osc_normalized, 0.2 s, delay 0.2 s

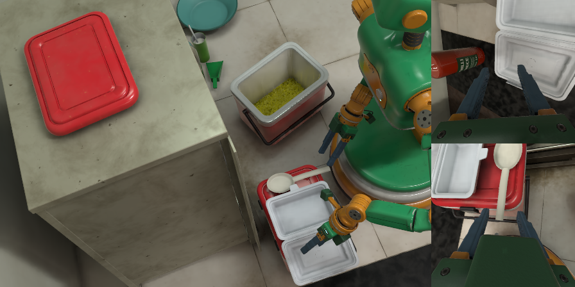R 251 11 269, 56 29 -77, 6 -95 -31, 48. L 398 278 330, 50 -2 -87, -84 -25 -48, 50. Camera 570 688 1807, -1 -48 -88, -95 28 -15

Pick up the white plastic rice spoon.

[0.009, 0.029, -0.050, -0.002, 0.001, -0.007, -0.21, 0.000, 0.000, 0.000, 0.000, 0.000, 0.000, -0.25]
